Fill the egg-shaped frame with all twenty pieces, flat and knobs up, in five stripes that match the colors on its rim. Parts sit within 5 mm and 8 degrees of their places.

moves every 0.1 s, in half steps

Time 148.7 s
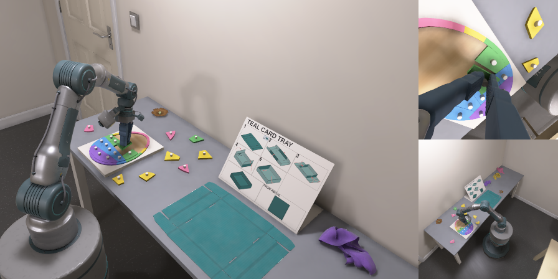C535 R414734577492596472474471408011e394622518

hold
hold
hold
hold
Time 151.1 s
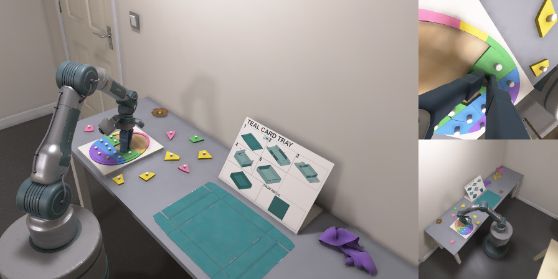C535 R413743576492596472473471408010e395624521

hold
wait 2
R499498497500500500510
R499498497500500500504
hold
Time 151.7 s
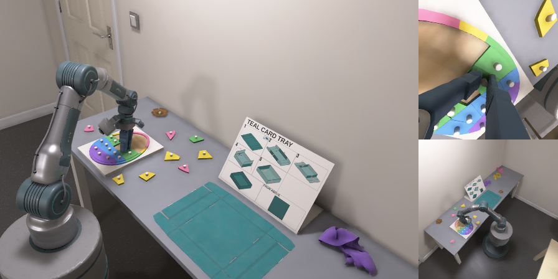C535 R413743575492596472473471408014e395625521

hold
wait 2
R501486498
R501474498
R503466499
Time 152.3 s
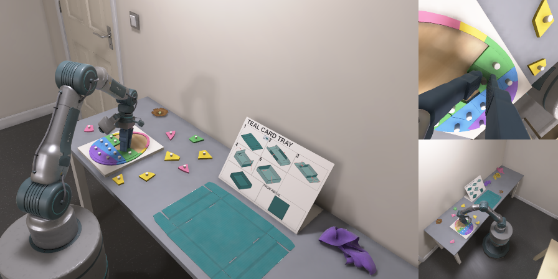C535 R414740576492596472473471408014e394623520

R504466500500506500503
R516472509499520502500
R529482517501536503500
R547492527501556503500
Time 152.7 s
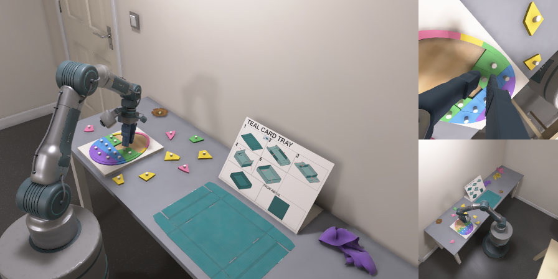C535 R417735578487596474461471413017e397623519

R563496534502574504500
R573498542502586504500
R578498545504590505500
R580498546505590503500
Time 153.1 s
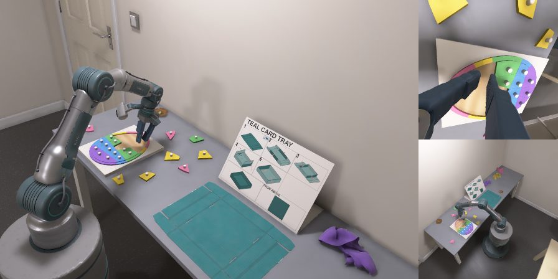C535 R432734586472595488418469451017e409630520

R581498547506592501500
R580498549506592501500
R583498548509592501500
R585498549508592498500
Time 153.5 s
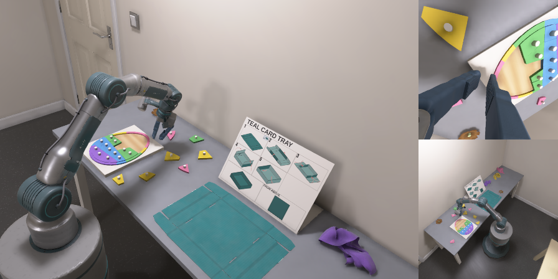C535 R451735596470595512406468513017e419634518

R588498548506592497500
R589498549507592495500
R589498546506592494500
R589496546507592492500
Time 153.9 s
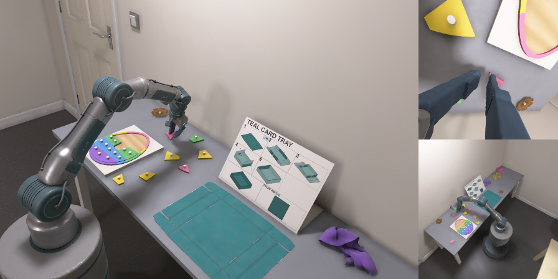C535 R470735606487594531435468569017e424637518

R590498545505592491500
R590502540503590490500
R587508536503584490500
R576520525502566492500
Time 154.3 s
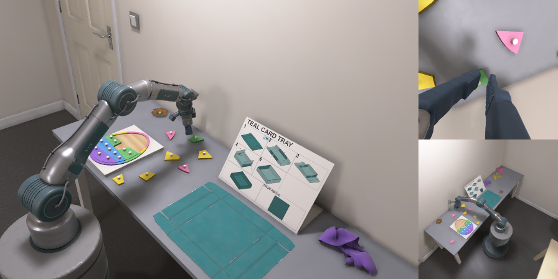C535 R490736615513594533491469594017e426644523

R559528513501546494500
R538524506501526494500
R518514501500510496500
R508506498498504499500
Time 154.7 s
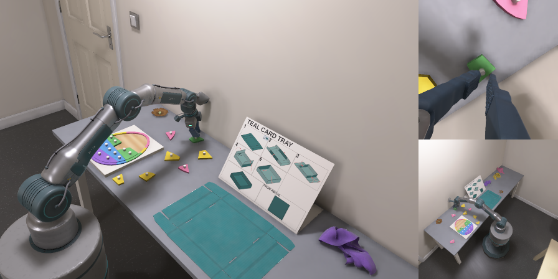C535 R500740616523592530511467594017e429650526

hold
hold
hold
R497514498497500505500
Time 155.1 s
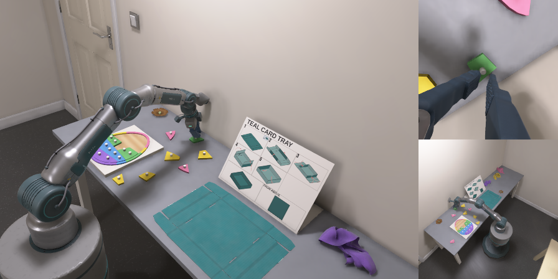C535 R500741616525592530511466594017e428650526

R496526500
R496530500
R497522498494500506500
R497514498
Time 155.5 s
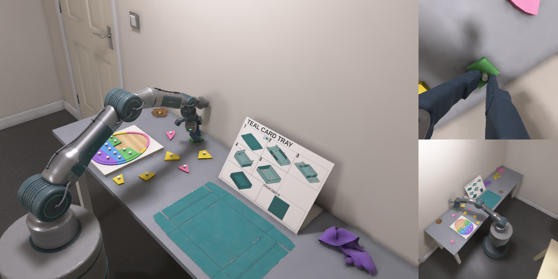C535 R500746616524592531511466593017e429652527

R497508498494500506490
hold
hold
hold
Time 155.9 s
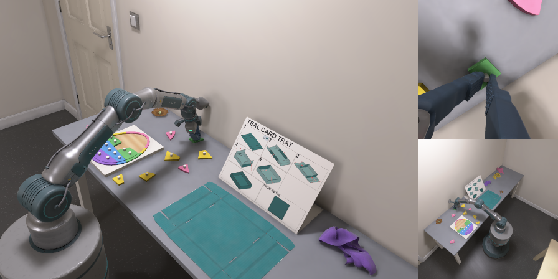C535 R500747616524592531511466593010e429653527

hold
R497502498495500504496
hold
hold
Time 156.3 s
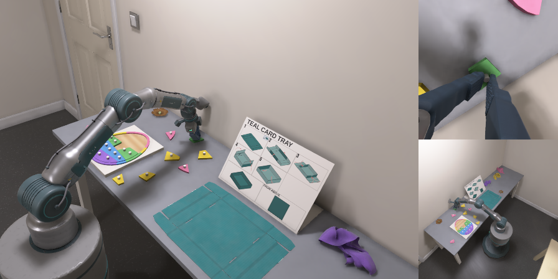C535 R500747616524592531511466593010e429653527

R496486500
R491470499
R483454506
R468446507496500502500
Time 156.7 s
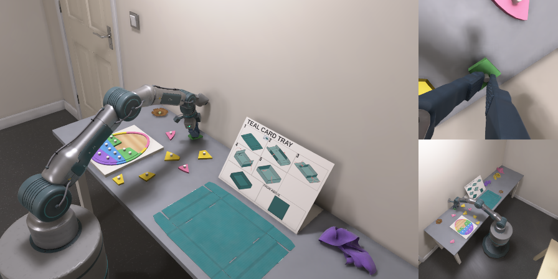C535 R498741617523593529512468594010e428651527

R445450503
R422458495
R402472478
R387486463500502500500
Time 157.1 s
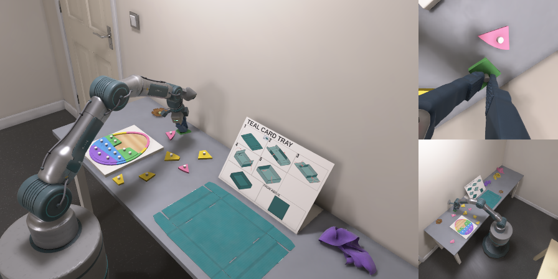C535 R480734615523593529512468594010e419639524

R378494455
R375496453500502500500
R373498452
R373498452
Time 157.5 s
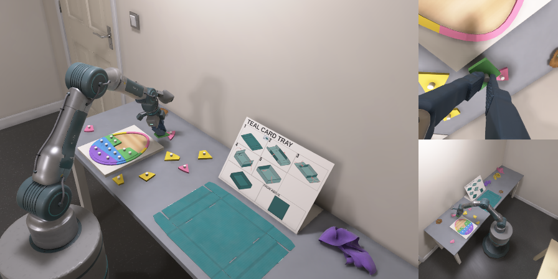C535 R453734606524592530513467593010e404624516

R374496450500502500500
R374496450
R376498451
R383500455499502502500
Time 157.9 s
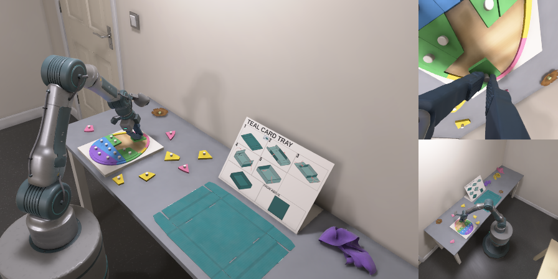C535 R426734596525592530514466593010e390614507

R400502461
R423504469
R453504482
R477504491
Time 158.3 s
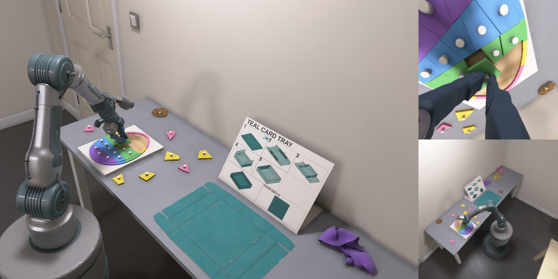C535 R412735591525592530515466593010e383611503

R493500496500500500500
hold
hold
hold
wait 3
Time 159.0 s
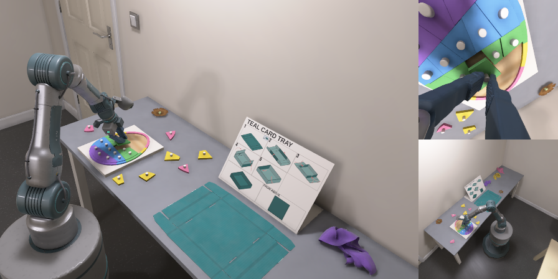C535 R411735591525592530515466593010e382611503

R504508500
R508516502
R508520502
R503516499
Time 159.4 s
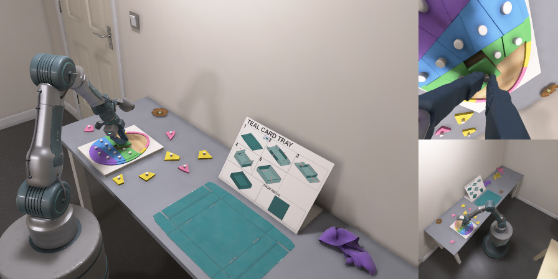C535 R413738591525592529515466593010e383612505

R499514497
R498512496
R494508494
R490502490
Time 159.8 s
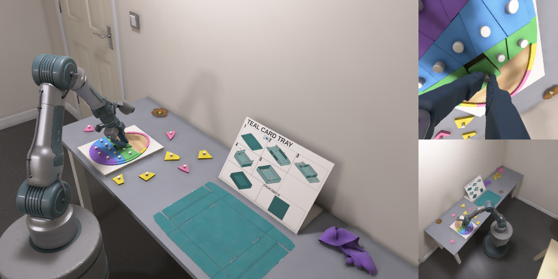C535 R412741591525592530515466593010e383613507

R488498489
R487498490
R492500493
R497502498499500502500
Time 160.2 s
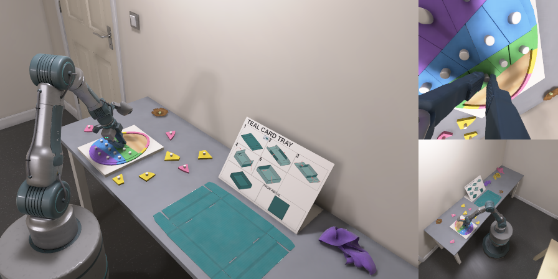C535 R410742589525592530515466593010e382612506

hold
hold
hold
R501498498500498500510
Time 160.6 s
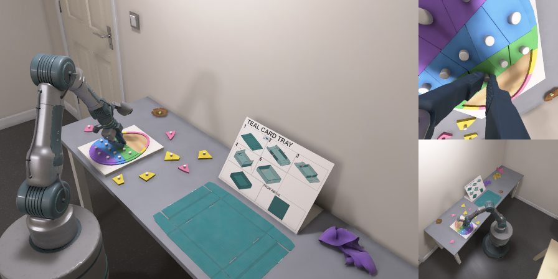C535 R410742590524592529515466593010e383613506

R501498498500500500505
hold
R499500495500500500500
R499500497
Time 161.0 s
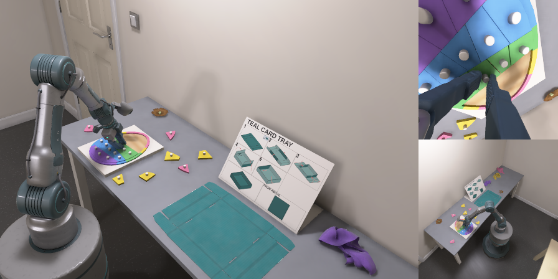C535 R410742590524592530515466593015e383613506

hold
hold
R499486497
R501476498
R503466499
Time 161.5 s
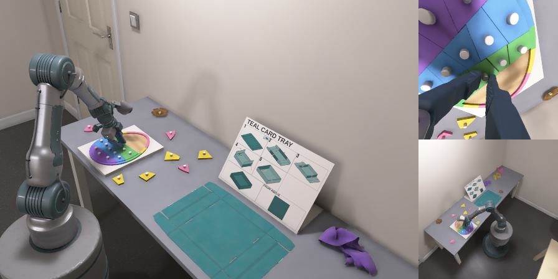C535 R410740589524592529515466593015e382612505

R508466498500500500503
R529472494501500503500
R554482490501498505500
R587492485500498507500
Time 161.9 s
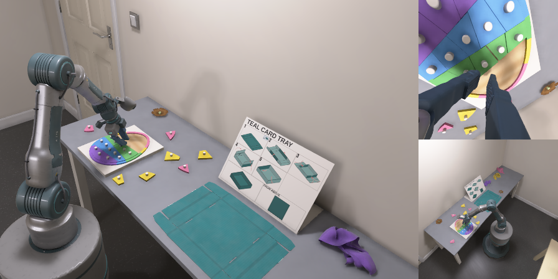C535 R416735588522593530515466593018e385610501

R612500482501498510500
R628508479500498512500
R634514476501498510500
R634520476501498510500
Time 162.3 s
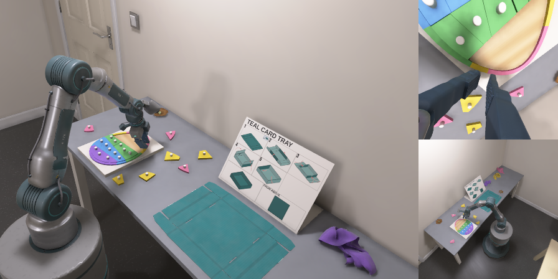C535 R442736584514594530516467593018e398613501

R629524477501498510500
R608522481502498508500
R582518485501498505500
R549508491
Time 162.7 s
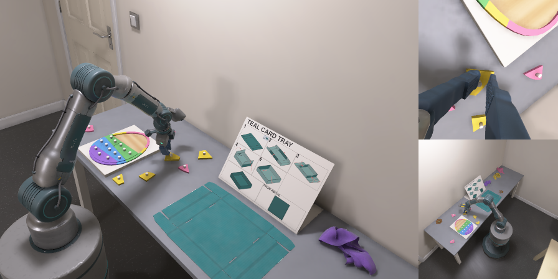C535 R466742579506595532517468593018e414620503

R521502496500500500500
R505498499
hold
hold
